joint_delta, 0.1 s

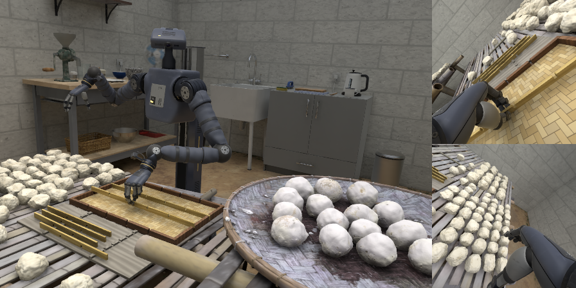R joints -8 65 33 139 68 -94 32, 382 -364 321, 0 0 -100, 100 0 0, 96, tips 15 -12 123, 21 106 124, 4 106 125, -13 107 122, -28 104 102. L joints -7 37 -14 116 2 -64 45, 463 319 41, 11 8 -99, -96 -23 -12, 1, tips 15 -38 124, 24 -54 125, 6 -54 125, -10 -43 56, -21 -40 54. Torso joints 472. Base. Camera 1132 1427 623, -70 -67 -25, -71 71 6

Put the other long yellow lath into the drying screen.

Rt500500500 L495497498494493509502499t502484494i499507498m500507496r500500500l501500500 B500500500
